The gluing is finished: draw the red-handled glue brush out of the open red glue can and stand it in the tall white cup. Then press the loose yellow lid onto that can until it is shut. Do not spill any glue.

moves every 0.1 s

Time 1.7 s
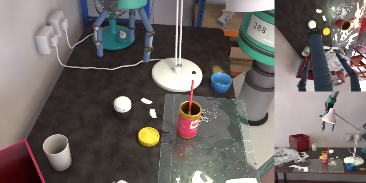C543 R490612410496599488594508532128e579458468

R500500500500500500482
R507503500501499499500
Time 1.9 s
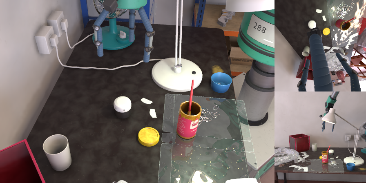C543 R491612410496599488594507532128e579458468

R519509500503498497460
R531516499505497495460
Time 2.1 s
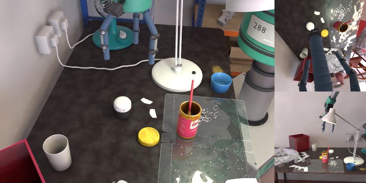C543 R496615410499600490594504534115e580458467

R540521499506496493460
R544524500507495491480
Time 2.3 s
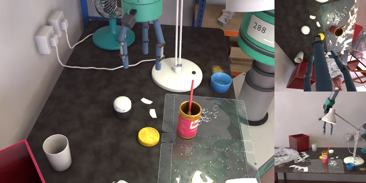C543 R502619409503600494593499536088e580459464

R545524500508495490490
R544523500509495489500
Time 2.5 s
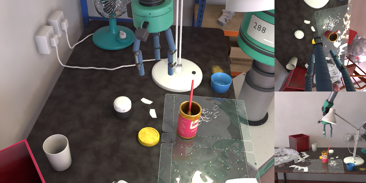C543 R514625409512599502591488540078e580461461

R543522501510495487490
R539519501511495487500
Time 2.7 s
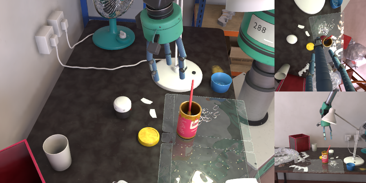C543 R524630410521597510588476542069e579464456

R536519501511495487495
R530515500509496489500
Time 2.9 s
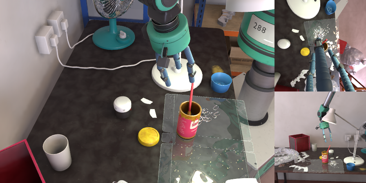C543 R531633409529594518583466543064e577468451

R523512501507497491500
R514506500504498494500
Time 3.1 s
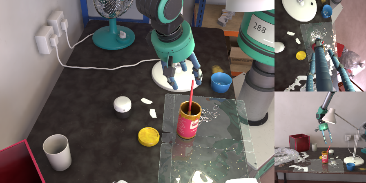C543 R534635409533592522581460543064e575472447

R506502500
hold
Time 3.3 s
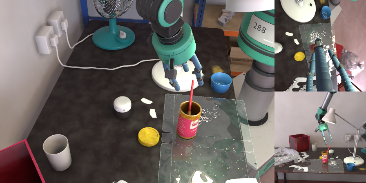C543 R536636409535591524580458543064e575473446

hold
R501502500
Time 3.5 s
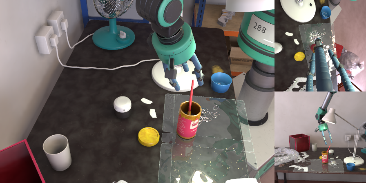C543 R536636409535591524580458543064e575473446

R504510502
R507519504
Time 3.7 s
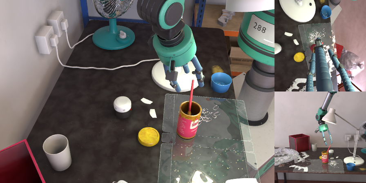C543 R537639410535591524580458543064e574474445

R509524506
R509524506
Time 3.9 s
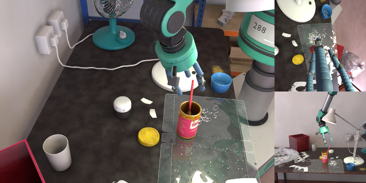C543 R539644411535590524580458543064e573476444

R509522505
R508520504
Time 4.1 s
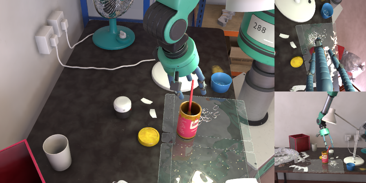C543 R541649412535590524580458543064e572478443

R505511502
R502503501
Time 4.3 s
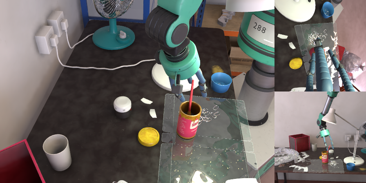C543 R542651412535591524580458543064e572480442

hold
R500500500500500500460
R500500500500500500460
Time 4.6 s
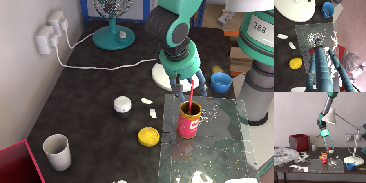C543 R542651413535591524580458543064e572479442

R500500500500500500460
hold
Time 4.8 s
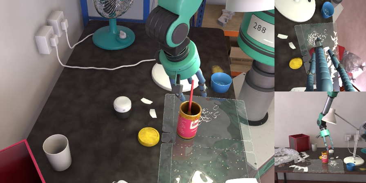C543 R542651413535591524580458543055e572479442

R500500500500500500460
R500499500500500500469
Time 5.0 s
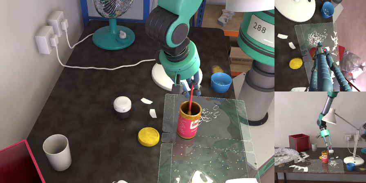C543 R542651412535591524580458543024e572479442

hold
hold
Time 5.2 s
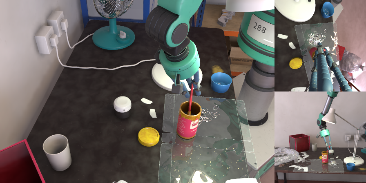C543 R542651412535591524580458543024e572479442

hold
hold
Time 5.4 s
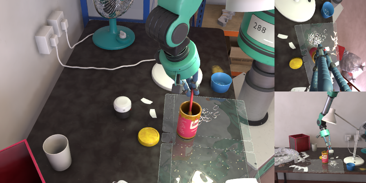C543 R542651412535591524580458543013e572479442

hold
hold
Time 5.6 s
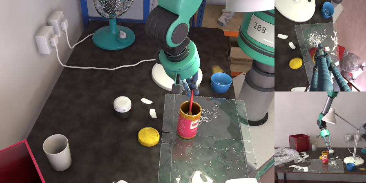C543 R542651412535591524580458543013e572479442

R500497501
R500494501
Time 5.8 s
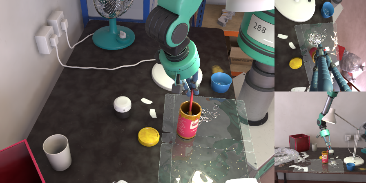C543 R542651413535591524580458543013e572479443

R500493501
R500493501
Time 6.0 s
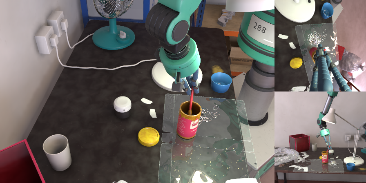C543 R542649413535591523580458543013e572478443

R500493502
R501493502
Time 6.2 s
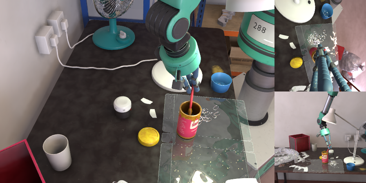C543 R542648413535591524580458543013e573477444

R501493501
R500493500
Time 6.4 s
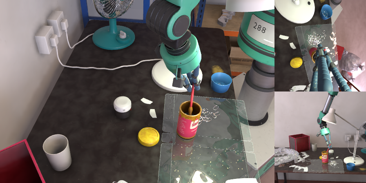C543 R542646413535591524580458543013e574476444

R499493501
R500493501
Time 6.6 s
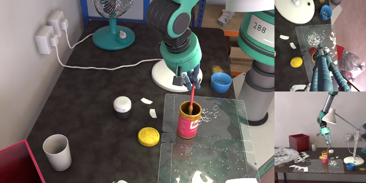C543 R542645414535591524580458543013e574475445

R500493501
R500493501
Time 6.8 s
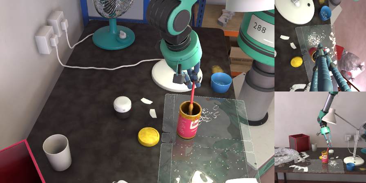C543 R542643414535591524580458543013e575474446

R500493501
R500493501
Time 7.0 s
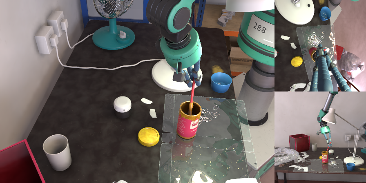C543 R542642414535591523580458543013e575473446

R500493501
R501493502
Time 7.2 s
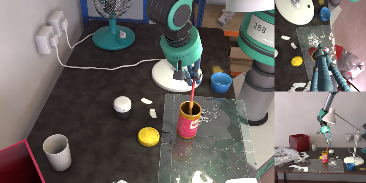C543 R542641414535591524580458543013e576472447

R501493502
R500493501
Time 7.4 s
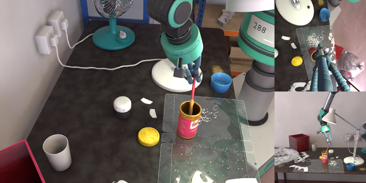C543 R542639414535591523580458543013e577471447

R500493501
R500493501
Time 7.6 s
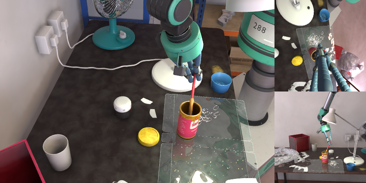C543 R542638415535591524580458543013e577471448

R500494501
R500494501
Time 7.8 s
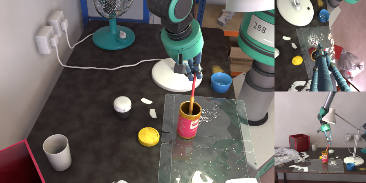C543 R542636415535591523580458543013e578470449

R501493501
R500493501
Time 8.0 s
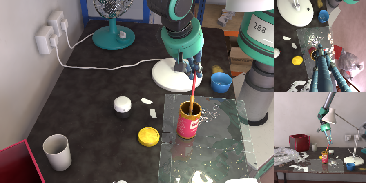C543 R542635415535591524580458543013e578469449

R500493501
R500492501
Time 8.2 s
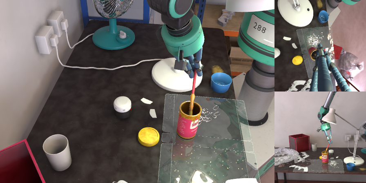C543 R542634415535591524580458543013e579468450

R500489502
R500485502
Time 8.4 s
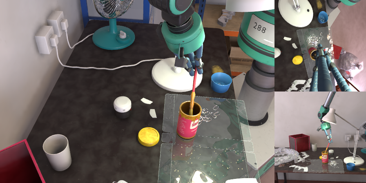C543 R542632415535591524580458543013e580467451

R500480503
R501476504
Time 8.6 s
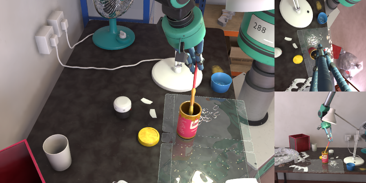C543 R542629416535591523580458543013e581464452

R501475505
R501477504
